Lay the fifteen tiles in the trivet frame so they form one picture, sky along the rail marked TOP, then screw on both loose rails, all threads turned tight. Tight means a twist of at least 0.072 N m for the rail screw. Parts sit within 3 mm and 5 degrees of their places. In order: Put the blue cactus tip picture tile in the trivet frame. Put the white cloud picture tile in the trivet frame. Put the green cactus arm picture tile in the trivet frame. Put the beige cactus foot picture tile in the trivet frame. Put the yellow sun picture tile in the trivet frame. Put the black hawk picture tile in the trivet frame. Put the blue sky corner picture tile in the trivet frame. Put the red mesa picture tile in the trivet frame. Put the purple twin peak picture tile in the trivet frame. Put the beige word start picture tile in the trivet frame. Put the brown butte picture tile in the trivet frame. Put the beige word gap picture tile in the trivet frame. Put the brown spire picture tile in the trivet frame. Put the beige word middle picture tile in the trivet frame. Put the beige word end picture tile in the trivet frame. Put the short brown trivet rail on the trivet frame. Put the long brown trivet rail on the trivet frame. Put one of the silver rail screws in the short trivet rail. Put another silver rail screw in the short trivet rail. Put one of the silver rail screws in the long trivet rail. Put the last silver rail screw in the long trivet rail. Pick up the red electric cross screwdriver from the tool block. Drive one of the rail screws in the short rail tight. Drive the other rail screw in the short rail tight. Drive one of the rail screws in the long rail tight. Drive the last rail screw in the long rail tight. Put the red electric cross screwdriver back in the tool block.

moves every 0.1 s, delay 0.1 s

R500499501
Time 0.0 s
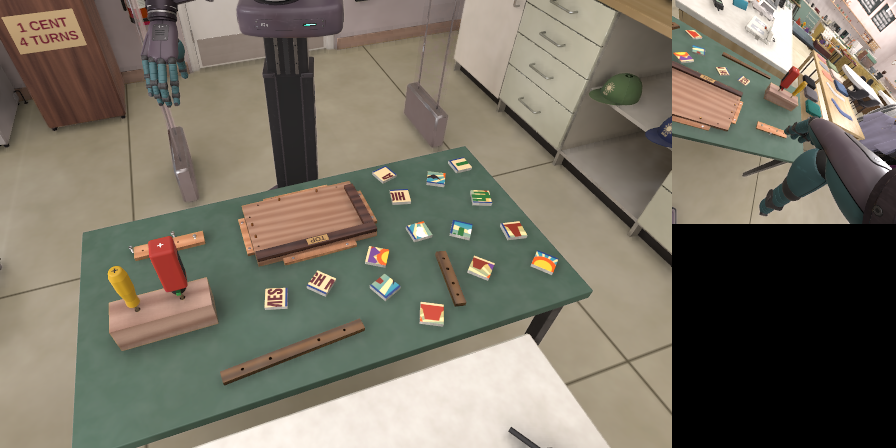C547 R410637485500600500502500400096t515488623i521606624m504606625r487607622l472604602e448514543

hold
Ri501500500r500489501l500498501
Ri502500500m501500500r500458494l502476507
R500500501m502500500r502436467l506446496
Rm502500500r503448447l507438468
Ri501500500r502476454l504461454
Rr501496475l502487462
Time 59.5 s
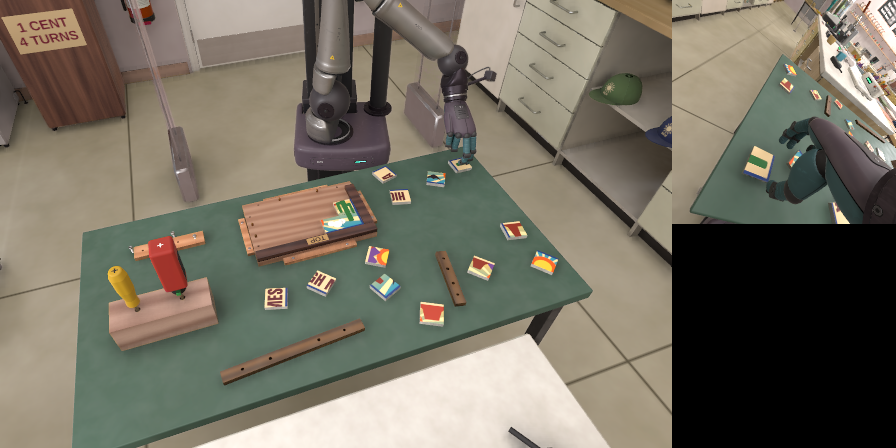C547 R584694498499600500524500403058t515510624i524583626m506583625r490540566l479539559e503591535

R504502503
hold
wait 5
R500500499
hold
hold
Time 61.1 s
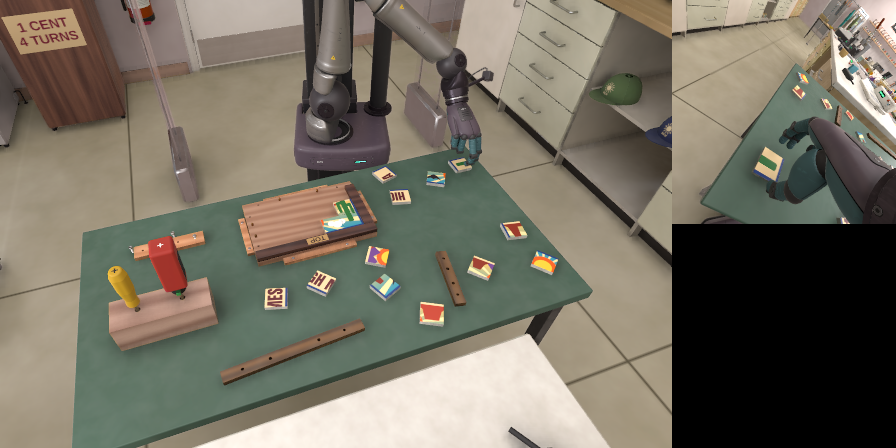C547 R586696499500600500532500405058t515510624i524583626m506583625r490540566l479539559e505591535

hold
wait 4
R499509501
R498517501e514501502
R498523501
R499522500
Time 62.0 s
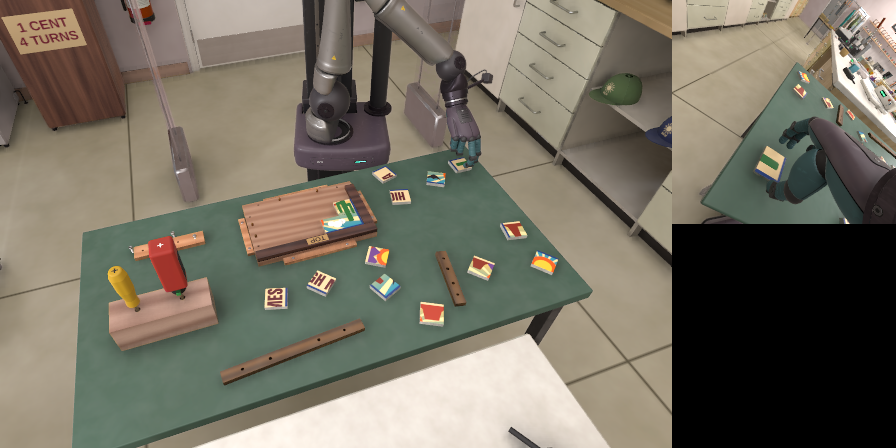C547 R586699499500600500532500405058t515510624i524583626m506583625r490540566l479539559e508591535

R499516500
hold
hold
hold
Rm501500500
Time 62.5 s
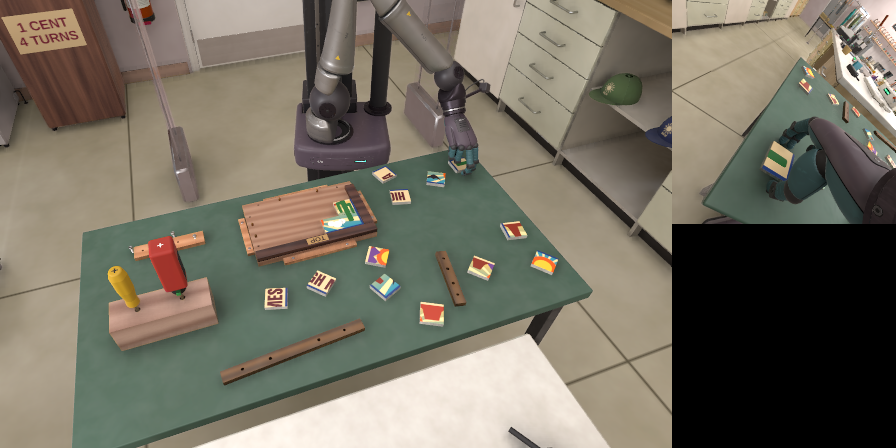C547 R586704499500600500532500405058t515510624i524583626m506583625r490540566l479539559e511591535

hold
Rt500506500i500494500m500495500
Rt500510500i500490500m500495500
Rt500505500i500495500m500495500
Rt500504500i500495500m500495500
Rt500499500i500499500m500495500
Rt500503500i499497500m500499500
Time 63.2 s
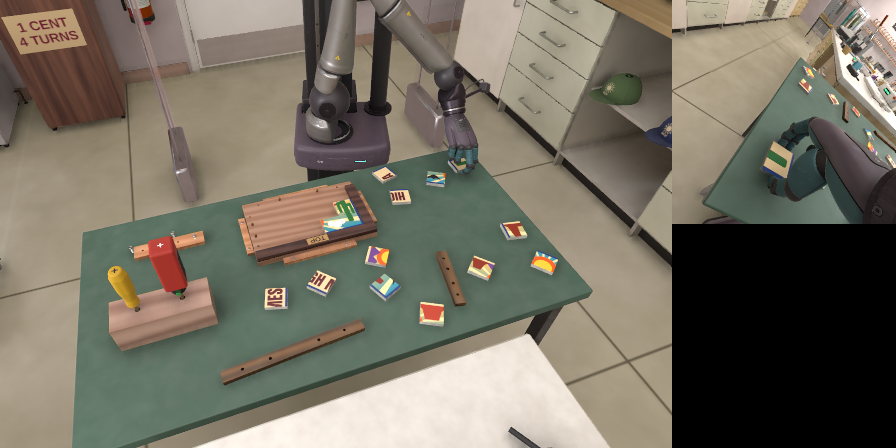C547 R586704499500600500532500405046t515515624i524577626m506577625r490540566l479539559e511591535

Rt500509499i499495499m500498499r500500498l500501498
Rt501515498i499492499m500496499r500500497l501500497
R499499500l501501497
R499490500t501516498i499491499m500493499r500500497l501501497
R497479499500501500500m500493498r500500497
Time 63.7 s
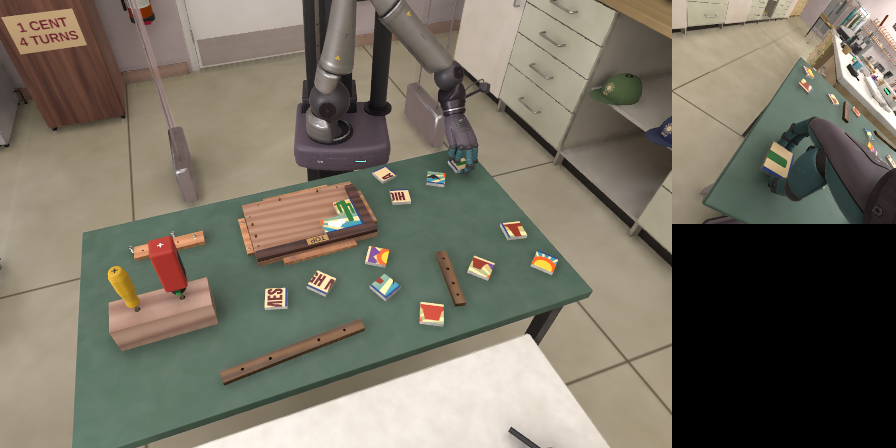C547 R586704499500600500532500405044t515517624i524575626m506576625r490540563l479540557e511591535

R486468495500506500500l500500498
R472463489500513500500r500500497l500500498
R453471482500522500500
R439482476500530500500r500501497l500501498
R429493473500535500500
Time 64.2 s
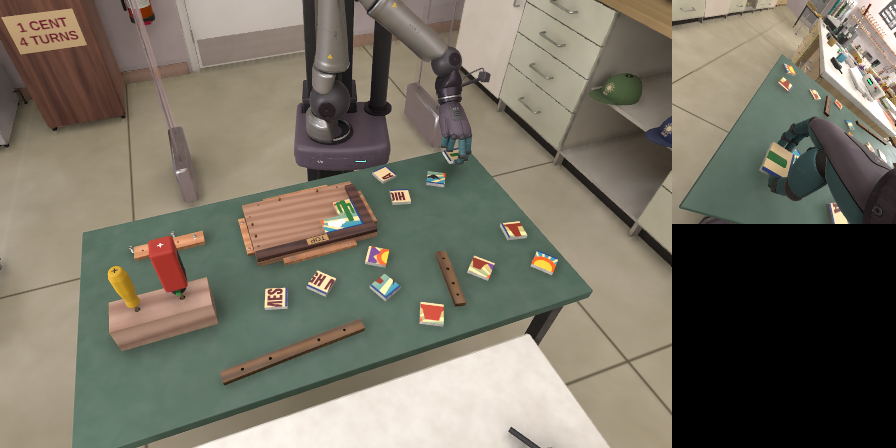C547 R575693495500600500515500401043t515517625i524575626m507575625r490541558l479540553e498590536

R425497471500537500500
R424499471500538500500r499501499l500501498
R423499470500538500500
R423500470500538501500
R423500470500538501500r500501499
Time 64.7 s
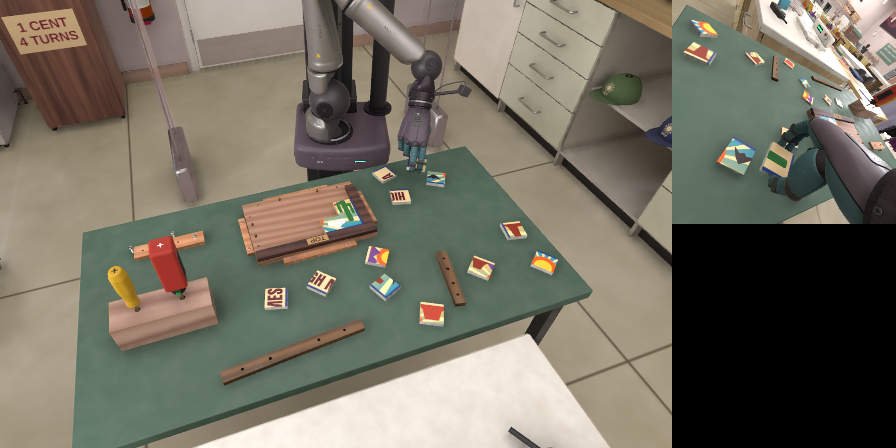C547 R547692484501600500466500406043t515517625i524575626m507575625r490542557l478542551e486590539

R423500471500538501500
R423500471500538500500
R423500471500538500500
R424500471500538500500e503500503
R426500471500537501500e510499499
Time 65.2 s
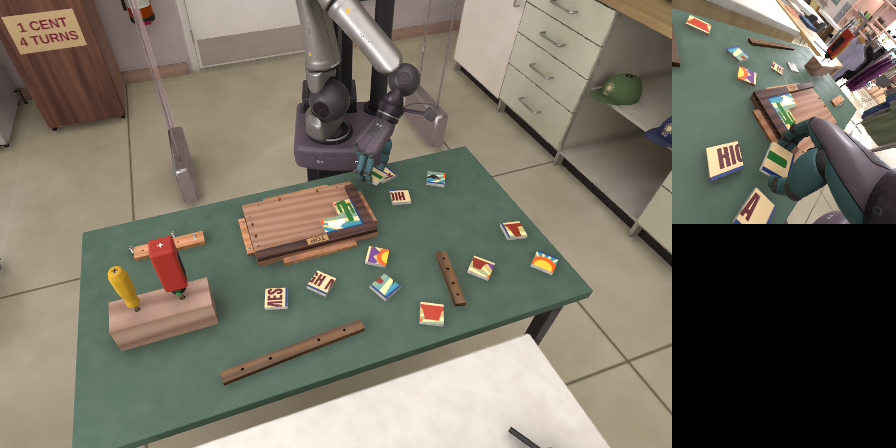C547 R518693473501600500425501433043t515517625i524575626m507575625r490543556l478542550e483591543

R430501472500535501500
R440504477499530501500
R453507482499523501500
R470507489499515501500
R484506494
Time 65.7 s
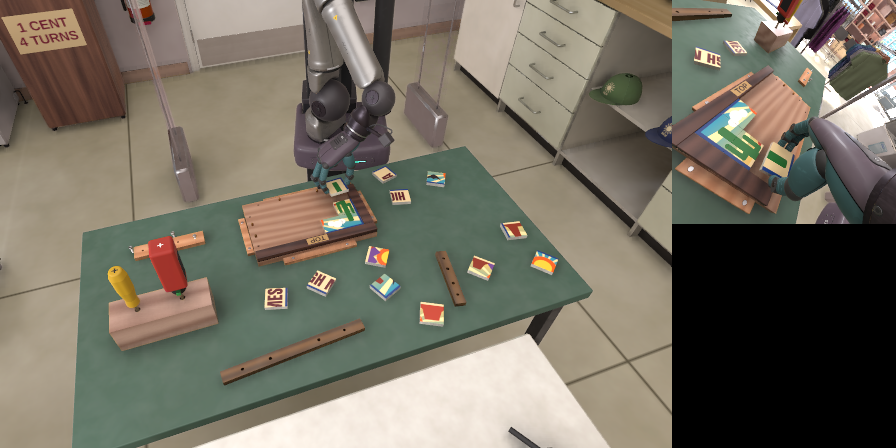C547 R497694464500600500406500465043t515517625i524575626m507575625r490543556l478542550e490590540

R494504498
hold
hold
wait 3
R499500500
hold
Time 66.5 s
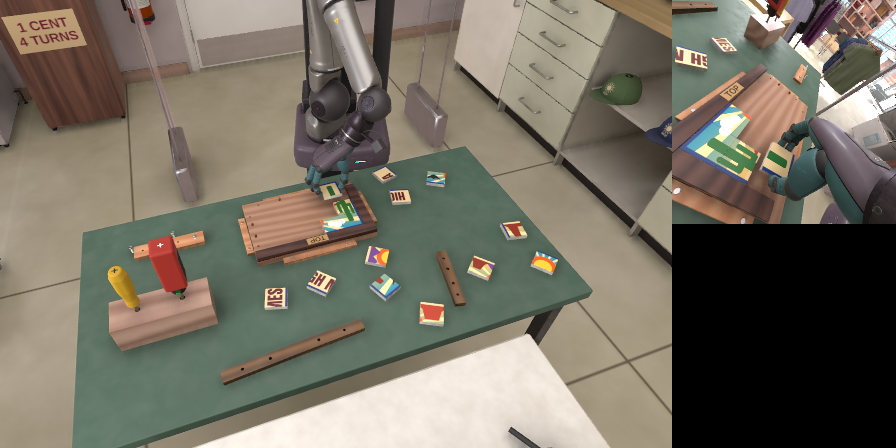C547 R495695464500600500405500468043t515517625i524575626m507575625r490543556l478542550e492590539

hold
R499503500
R499507500500501500500
R499512499
R500513499
R500512497
R501508496
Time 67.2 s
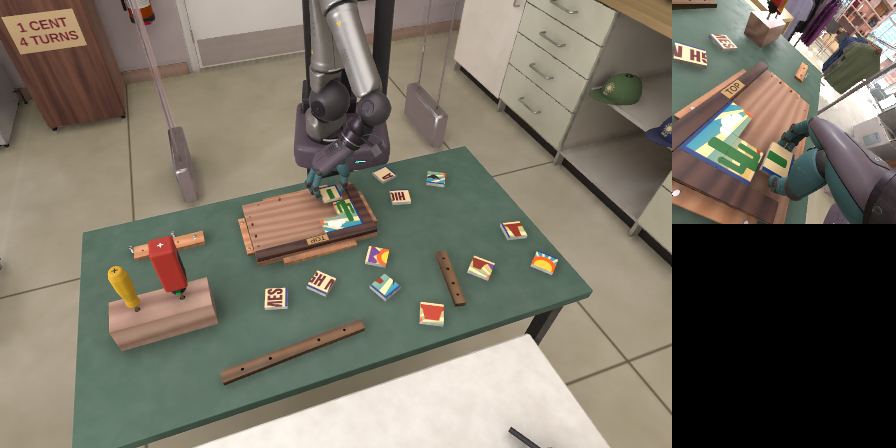C547 R495699463500600500405500469043t515517625i524575626m507575625r490543556l478542550e495590536

hold
hold
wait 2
R499500500t501508499i500496499m499497499
R498500499500500499500t501500500i500500501m500499500
R498499499501500497500t500498500i500502500m500502500
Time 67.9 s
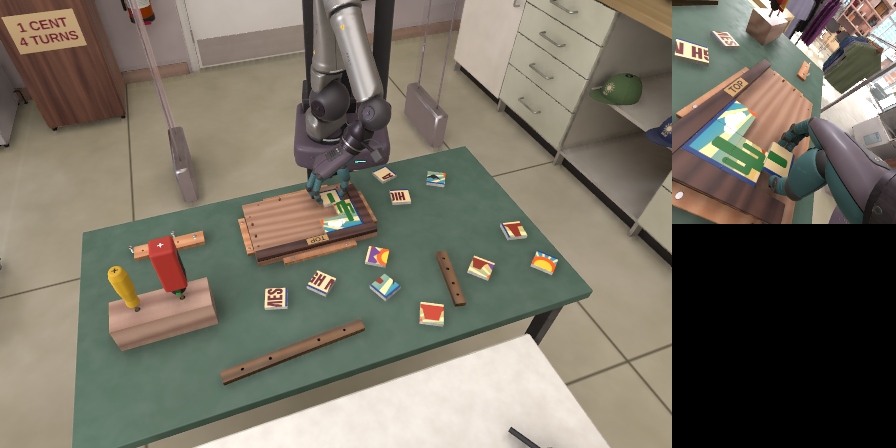C547 R496700462500600500405500469044t514517625i524575626m506576625r490543556l478542550e497590535

R498498499502500494500t500496500i500504500m501504500
R498496500503499490500t501493500i500510499m500508500r500499502l500499501
R498495501504499487500t501494500i500510499r500497503l501498505
R501495502504499487500t501497500i500505500m500503500r500498506l500499504
R506496503504499489500i501500500r500499504l501498504
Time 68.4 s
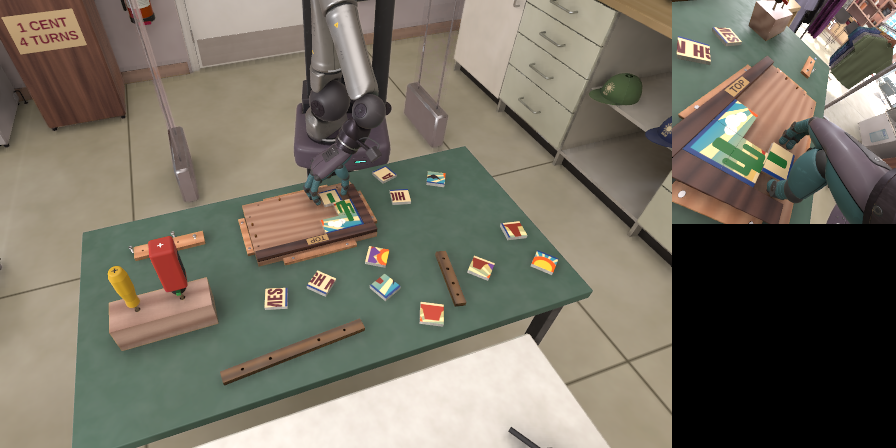C547 R496699462510599503406510469060t515509625i523585625m506583625r490541558l478540553e493590538

R511497504t500501500i500498500l500499504
R514498505502500496500r500500502l501499504
R514499505r500500502
R513500505r500500502
R510500504r500500502l500500501
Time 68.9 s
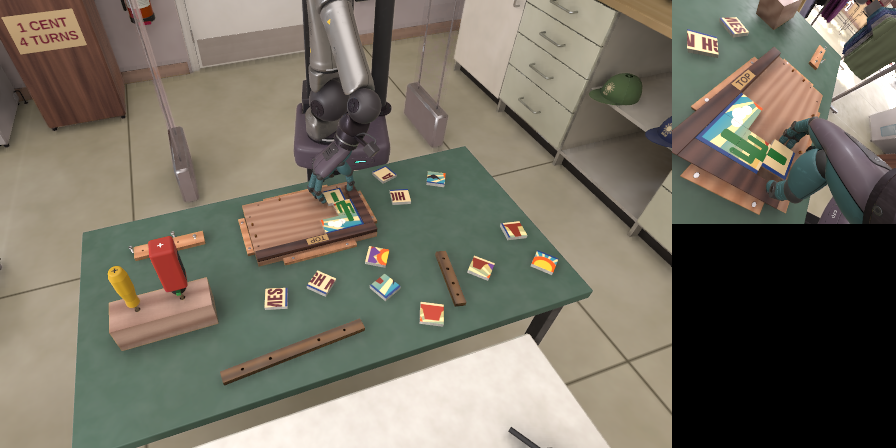C547 R500698464518598506407519469058t515510625i524583625m507583625r490540563l479539558e492590539

R507500503r500500502
Rr500500502
R500500500
R496500499
R493499498
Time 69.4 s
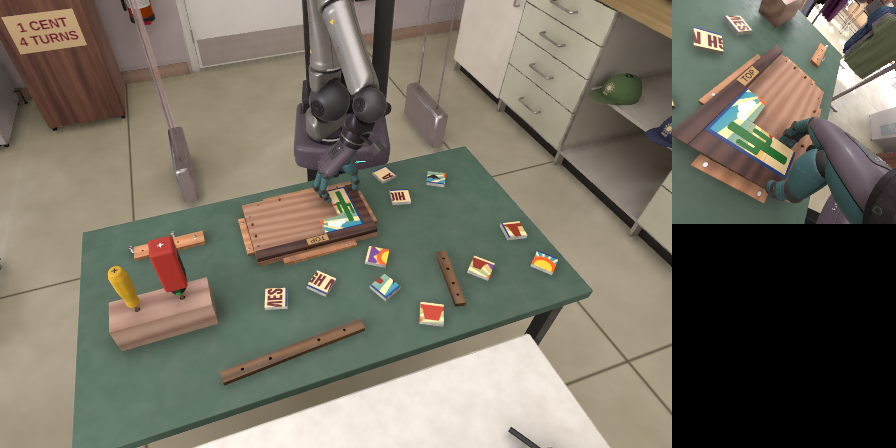C547 R502698464518598506407519469059t515510625i524584625m507584625r490540566l479539559e492590539

R491495498
R494491497499499500500
R505485494498495503500
R520482490497488506500
R541484482497477507500
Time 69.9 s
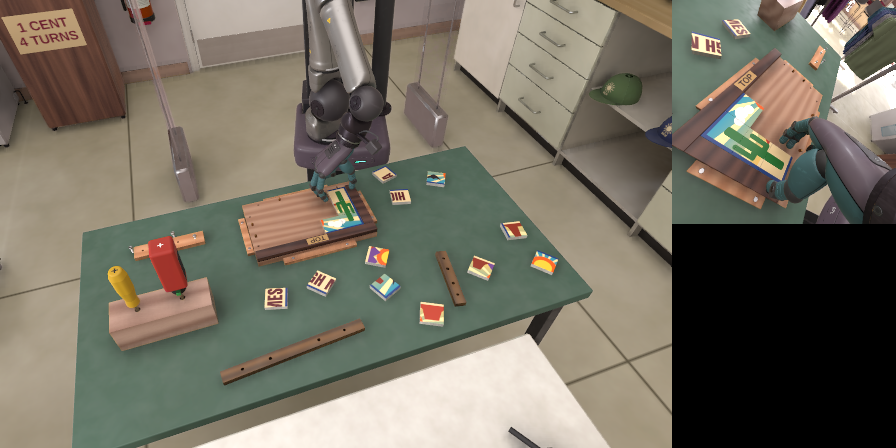C547 R501696463517598506407518466058t515510625i523584625m507583625r490540566l479539559e491590540

R559490475497468505500
R571496470498462504500
R577499468498459502500
R579499467498457502500
R580499467498456501500
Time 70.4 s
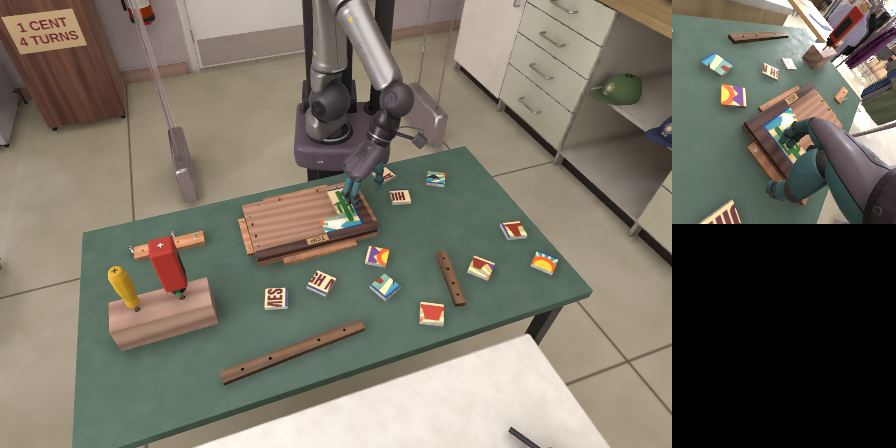C547 R524693453507599508429510430058t515510625i523584625m507583625r490540566l479539559e500590533

R580499467497456500500
R580500467497456500500e536507479
R579500467497457500500
R579499467497456500500
R579499467497456499500
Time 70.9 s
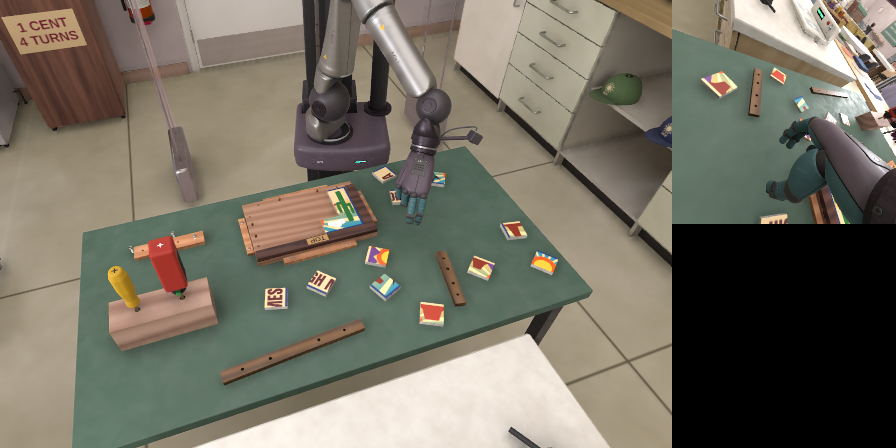C547 R554693440501600508478508403058t515510625i523584625m507583625r490540566l479539559e514593524

R578499467497456499500
R578499466497457498500
R578499466497457498500
R578498466497457497500
R578498466497456497500
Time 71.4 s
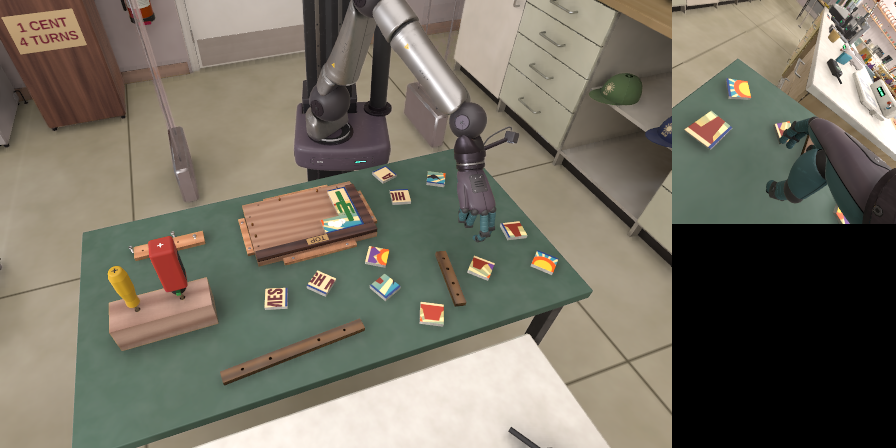C547 R581693429498600505529505404058t515510625i523584625m507583625r490540566l479539559e521598512

R577498466497457497500
R573499467497459497500
R562503472498465497500
R548508477499472497500
R529510485499482497500
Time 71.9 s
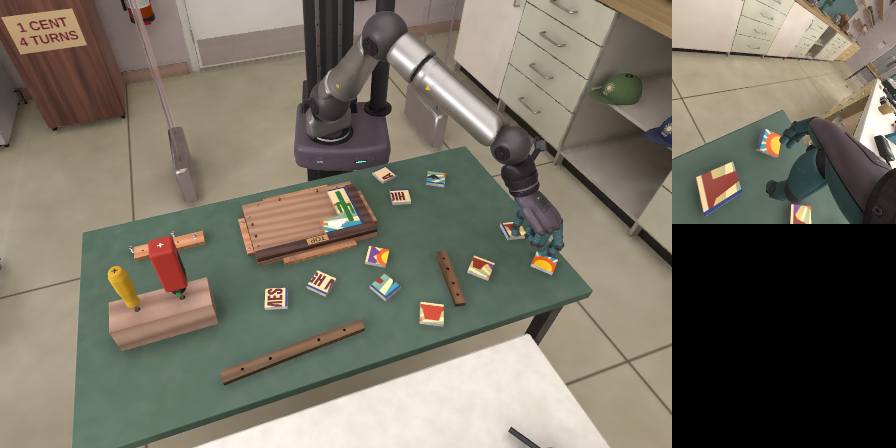C547 R612694415498600501577502437058t515510625i523584625m507583625r490540566l479539559e527615484

R514509492
hold
hold
hold
hold
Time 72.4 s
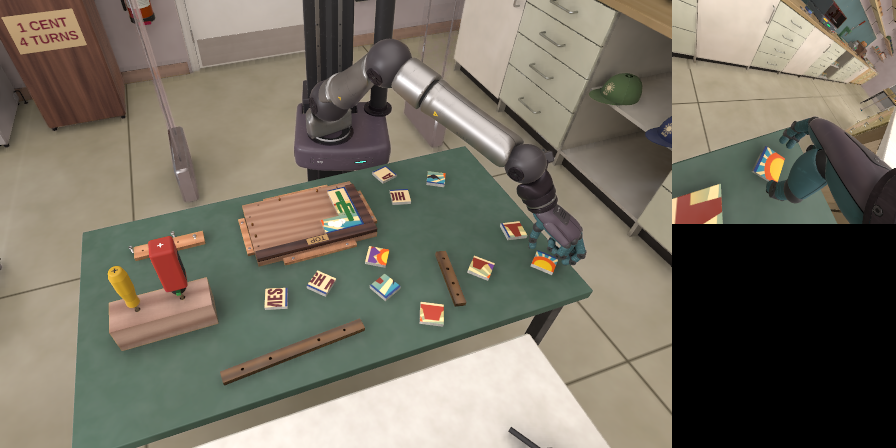C547 R618696412500600500584500446058t515510625i523584625m507583625r490540566l479539559e527620479

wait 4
R499499502
hold
hold
R499498501
hold
hold
hold
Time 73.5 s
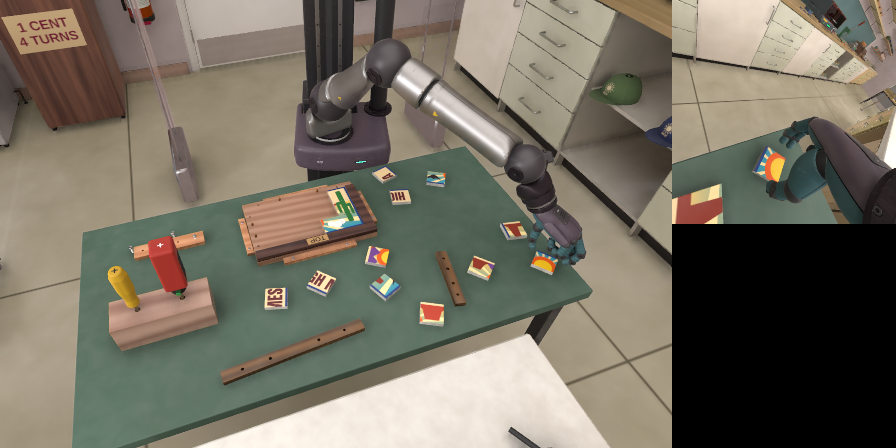C547 R618696412500600500584500446058t515510625i523584625m507583625r490540566l479539559e527620479

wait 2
R499508501
R499517501
R499524501500499500500
R499523500
R499516500
hold
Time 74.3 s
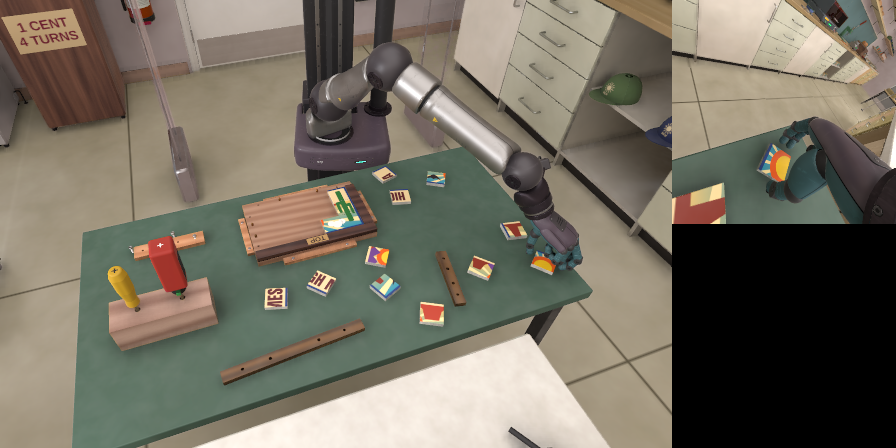C547 R618703412500600500585500447058t515510625i523584625m507583625r490540566l479539559e528622477

R499503501
hold
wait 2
Rt500510500i500490500m500495500
hold
Ri500495500
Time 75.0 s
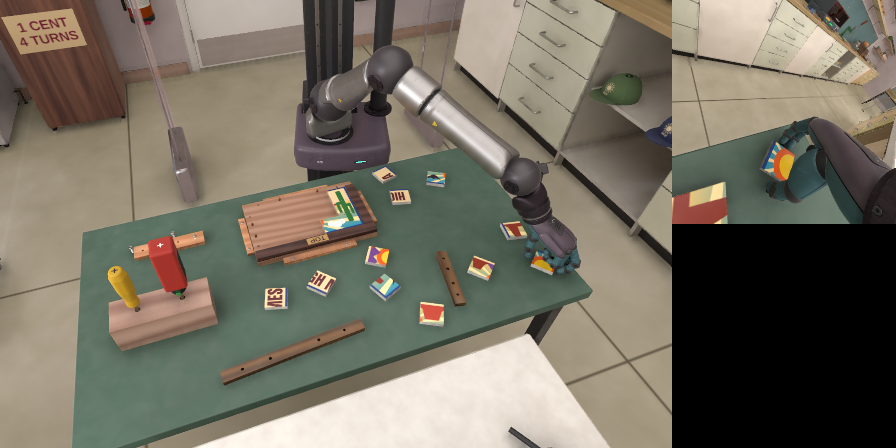C547 R618704412500600500585500447053t515512625i524579625m507581625r490540566l479539559e528623477

Rt500504499i500497500m500495500
Rt500499499i500501500m500495500
Rt500500499i500499500m499500500
Rt501507500i500497500m500499500r500500499l500500499
Rt501514498i500495499m500498499r500500497l501500497
Rt501516498i499493499m500495499
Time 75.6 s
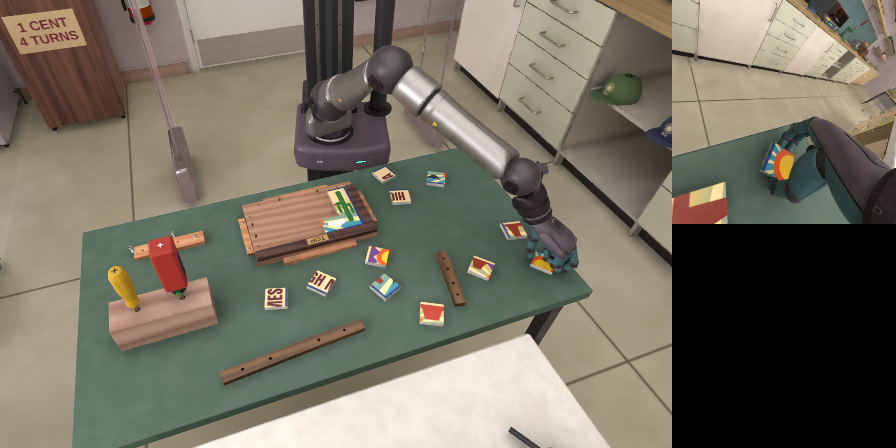C547 R618704412500600500585500447045t515516624i524576625m506576625r490540565l478539559e528623477

Rt501514498r500500497
R499494501t501514498i499491499m500492498r500500497l501501497
R499483501
R491472502500504500500r500500497
R477462504500511500500m499493499r500500497l500500498
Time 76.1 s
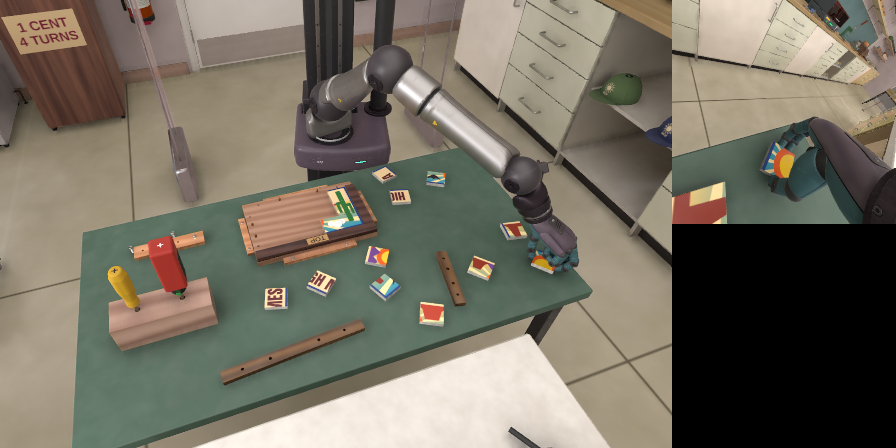C547 R618703412500600500585500447043t515517624i524575625m507576625r490540561l479540554e528622477

R457465507500520500500
R440475510500528500500
R427487512500534500500r500501498l500501499
R420494513500537500500
R417497513500538500500
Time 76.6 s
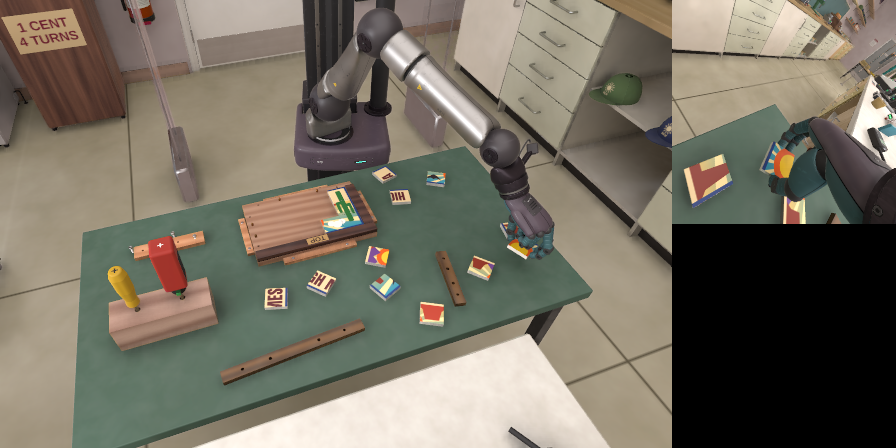C547 R597693415500600500562500421043t515517624i524575625m506576625r491541557l479541552e522606494

R415498513500539500500r499501499l500501499
R415499513500539500500
R415499513500540500500
R416499513500539501500r500502499
R416499513500539501500
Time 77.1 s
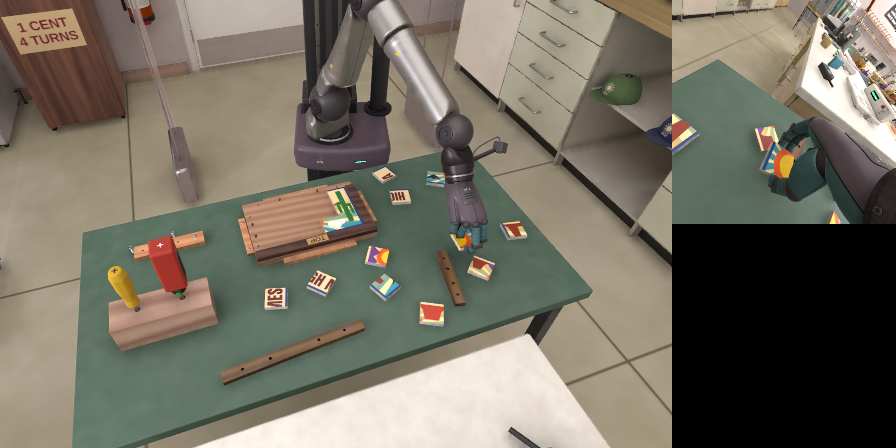C547 R565693420501600500515500401043t515517624i524575625m506576625r490542556l478542551e519597513

R416499513500539501500
R416499513500540501500
R416499513500540501500
R416499513500539501500
R416499513500539501500
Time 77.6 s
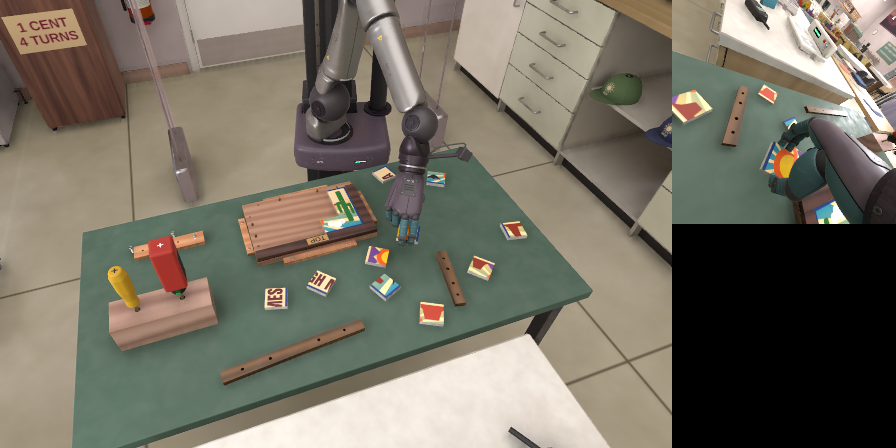C547 R534693425501600500464500407043t515517624i524575625m506576625r490543556l478542551e515594523

R417499513500539501500
R417499513500539501500
R417499513500539501500
R417499513500539501500
R419500513500538501500
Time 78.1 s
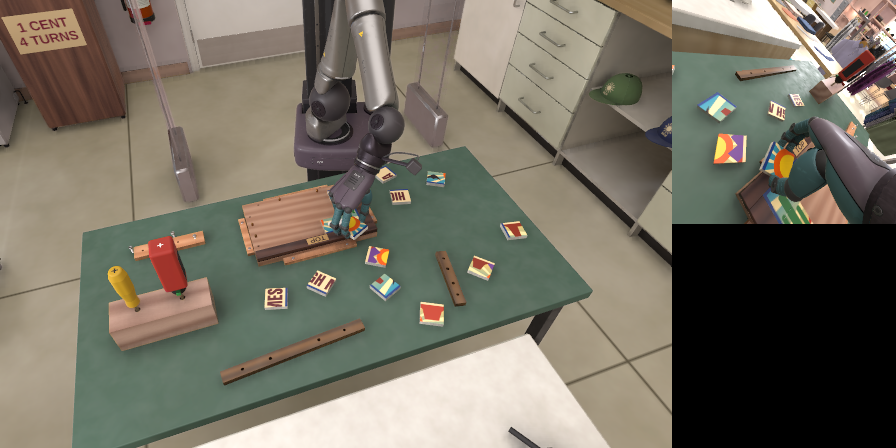C547 R503693430501600500423500436043t515517624i524575625m506576625r490543556l478542551e512593524

R427502512500534501500
R440505510500528500500
R458507507500520500500
R476507505
R488505503
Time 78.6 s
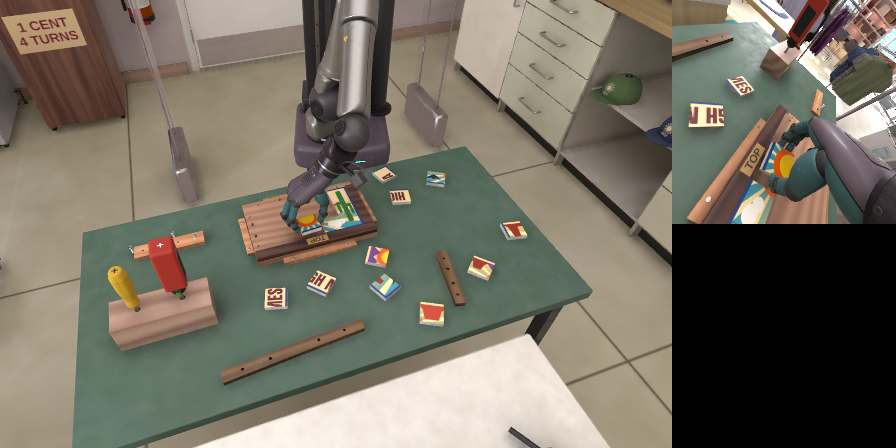C547 R481694433500600500406500467043t515517624i524575625m506576625r490543556l478542551e514594519

hold
hold
R499500501
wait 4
R499503501500501500500
R499507500
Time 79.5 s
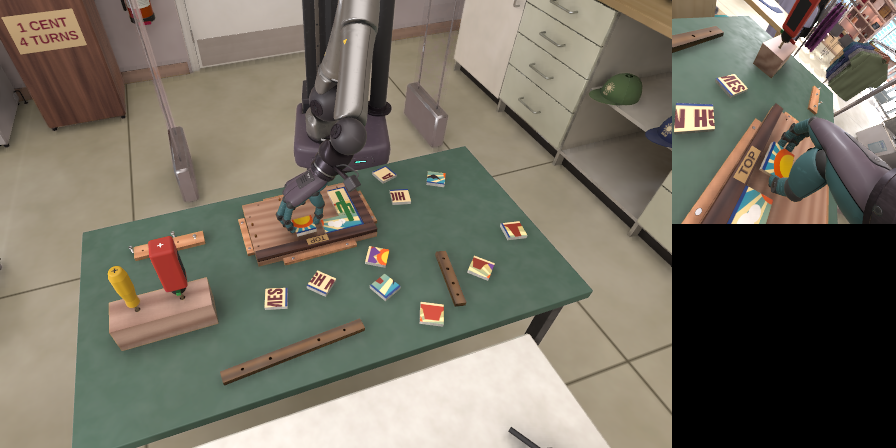C547 R480695433500600500405500468043t515517624i524575625m506576625r490543556l478542551e514594518

R499511500
R499513499500501500500
R500512498
R501508497
hold
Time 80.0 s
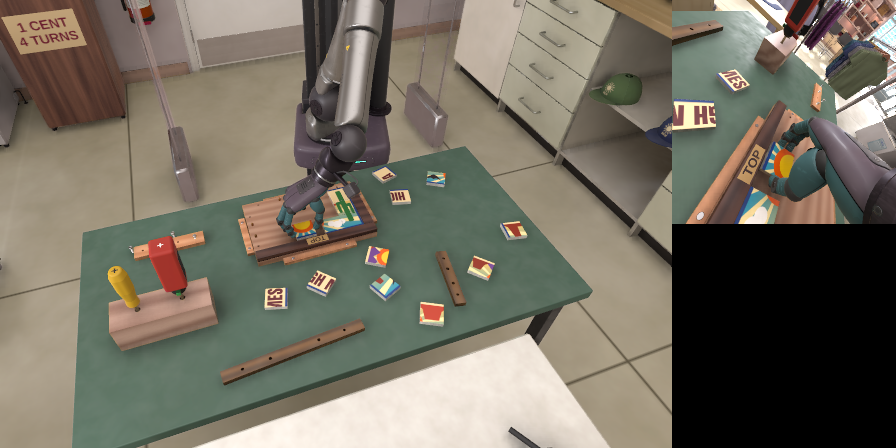C547 R480700433500600500405500469043t515517624i524575625m506576625r490543556l478542551e517596515

hold
R499500500
R499500500
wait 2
Rt500507499i500496499m500497499
R498499500t501500500i501500500m501500500
R498498500501500497500t500498500i500502500m500502500
R497497500502500494500t500496500i500504500m500504500
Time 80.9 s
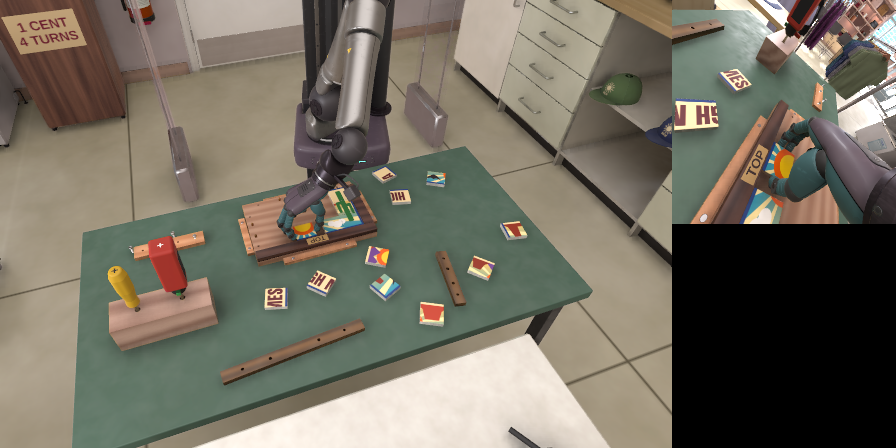C547 R480700432500600500405500469046t514515624i524576625m506576625r490543556l478542551e518596514

R498496500503499490500t500494500i499508500m500508500r500499502l500499501
R499495501504499487500i500507500m500506500r500497503l500499504
R502495503504499487500t501497500i500504500r500499505l500499503
R505495503504499489500r500499503l501499505
R510497505r500501505l500500503
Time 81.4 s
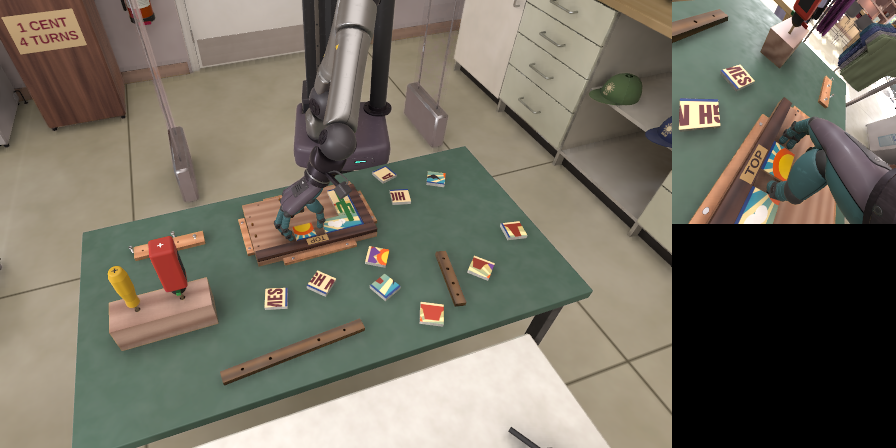C547 R481699432514599505406515469059t515510624i524583625m506583625r490541560l478540555e512595514

R513498505r500499505l500500503
R514499506500500498500r500499505l500500502
R513499505500500499500t500501500
R510500504
R507500503l501500501
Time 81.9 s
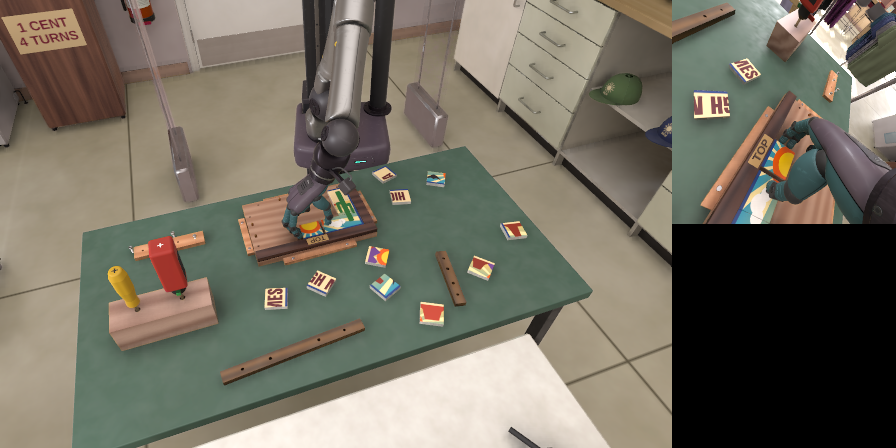C547 R486698434518598506407519469058t515510624i524583625m506583625r490540566l478540558e511594516

hold
R500499501l500499501
R496499500l500499501
R492499499
R491495498
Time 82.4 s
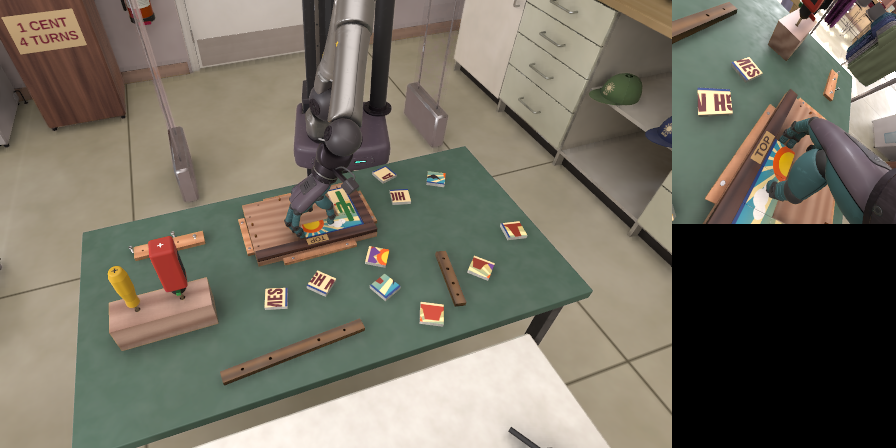C547 R487698434518598506407519469058t515510624i524584625m506584625r490540566l479539560e511594516

R493490499
R504484505499502503500
R517481513498504506500
R536485524498507507500
R551490534498509506500
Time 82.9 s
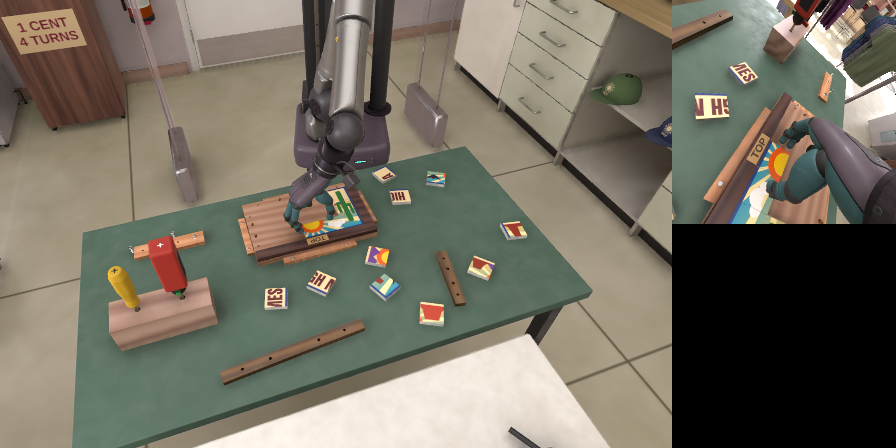C547 R489693436514599504405514472058t515510624i524584625m506584625r490540566l479539560e510593521

R561496540499511505500
R566498543499512504500
R568499545499513503500
R569499546500513503500
R569499546500513503500
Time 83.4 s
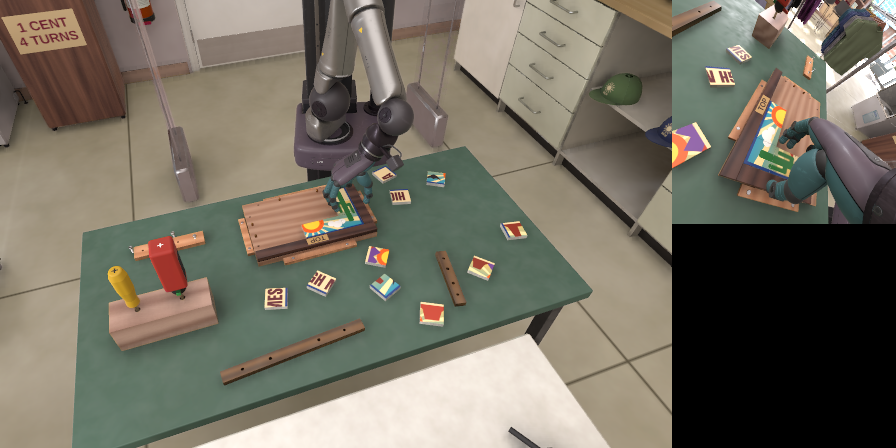C547 R514692451509600501401509486058t515510624i524584625m506584625r490540566l479539560e510592528

R569500546500513503500
R570500546500513503500
R570500546501513503500
R571500546501513503500
R570500545501513502500
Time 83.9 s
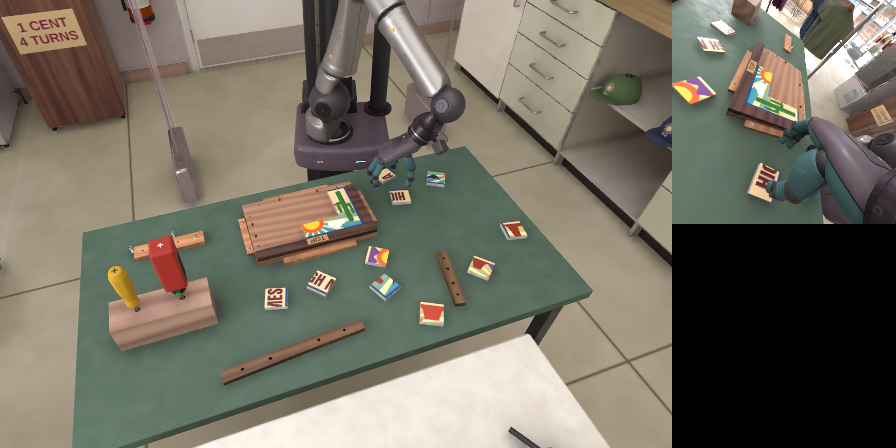C547 R540692468504600499400504503058t515510624i524584625m506584625r490540566l479539560e519594529

R569501545501513502500
R566502543501512502500
R556506537502510502500
R543510528501508501500
R526512517
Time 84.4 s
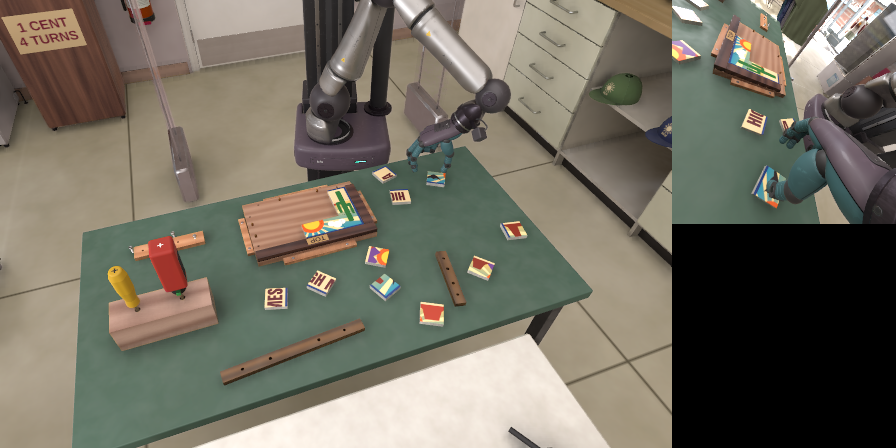C547 R562693482500600499401500517058t515510624i524584625m506584625r490540566l479539560e530598529

R514510509
R505507504
hold
hold
hold
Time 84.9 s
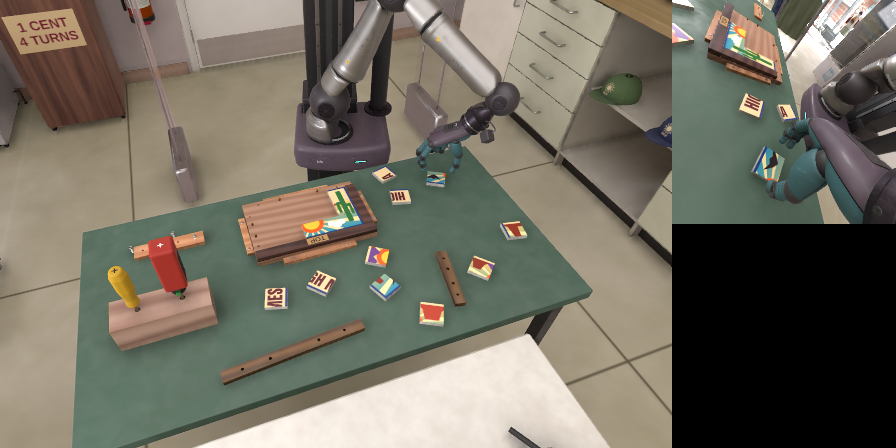C547 R567696485500600500402500520058t515510624i524584625m506584625r490540566l479539560e535600529

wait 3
R499508500
R499517500
R499523500
R499523500
R499516501
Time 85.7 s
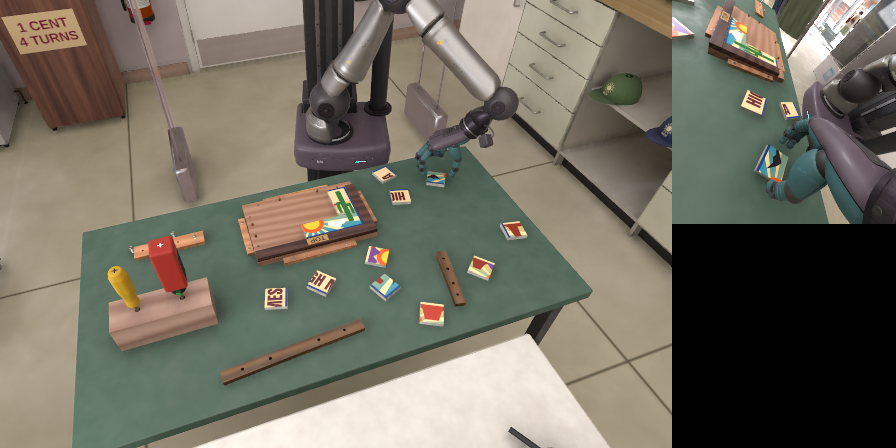C547 R567701485500600500402500520058t515510624i524584625m506584625r490540566l479539560e538602528

hold
hold
hold
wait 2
Rt500505500i500494500m500494500
R499500500i500490500m500490500
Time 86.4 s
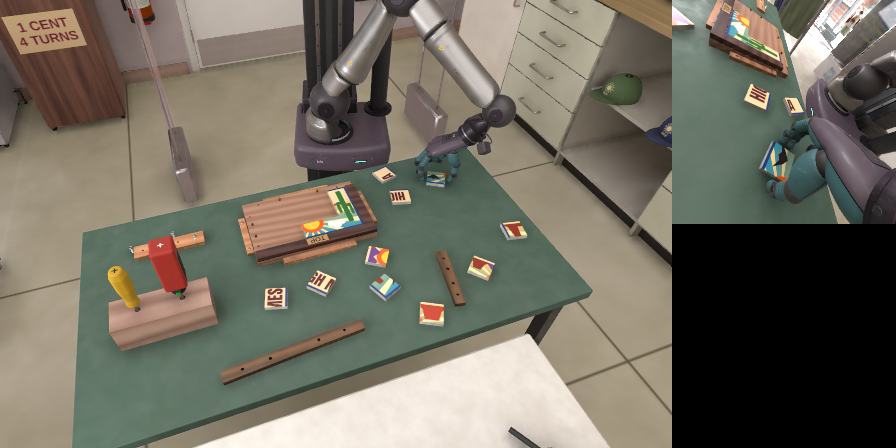C547 R567704485500600500402500520057t515511624i524582625m506583625r490540566l479539560e539602528

Rt500505500i500495500m500495500
Rt500504500i500495500m500495500
Rt500499500m500497500
Rt500504500r500500499l500500499
Rt500510499i500495499m500495499r500500497l501500497
Rt501516498i499494499m500495498
R499498500t501514498m500494498r500500497
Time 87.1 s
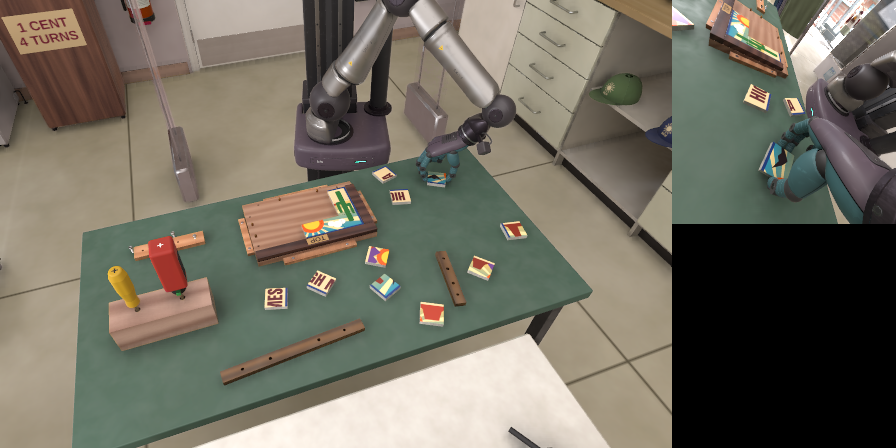C547 R567704485500600500402500520044t515516624i524575625m506575625r490540564l479539558e539602528

R499489501t501515498i499492499m500492498r500500497l501500497
R497478499r500500497
R486467493500498500500r500500497
R472463485500496500500r500500497l500500498
R454471475500493500500
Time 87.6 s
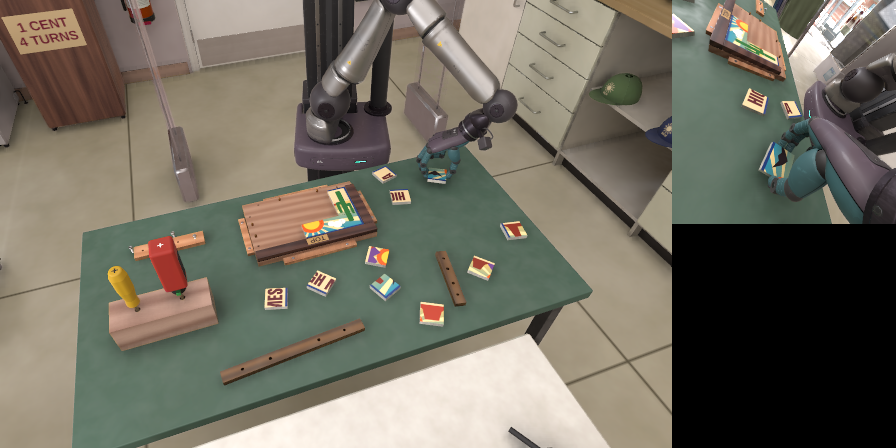C547 R566698484500600500402500519043t515516624i523574625m506574625r491540560l480539554e534599528

R441482468500491500500
R432493463500490500500r500501498l500501498
R429497461500489501500
R427499460500489501500
R427499460500489501500r499501499l500501499
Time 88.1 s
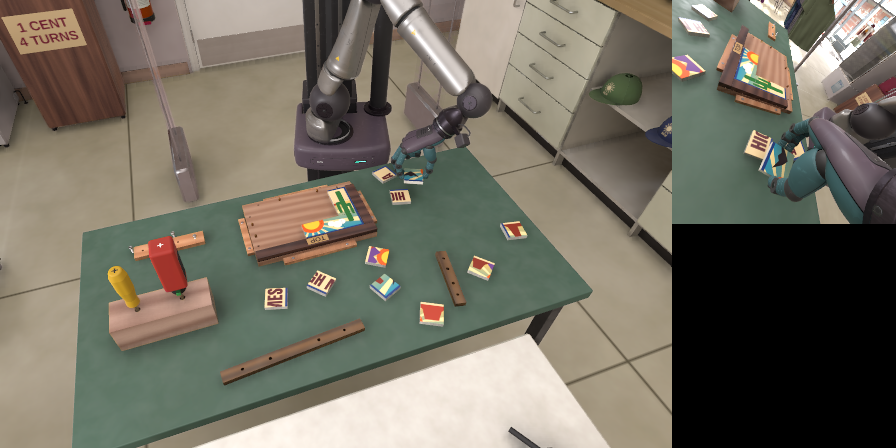C547 R543692471501600500400501508043t515516624i523574625m506574625r491540557l479540552e520594528

R426500460500489500500
R426500460500489500500
R426500460499489500500r500502499l500501500
R427499460499488501500
R427499460499488501500
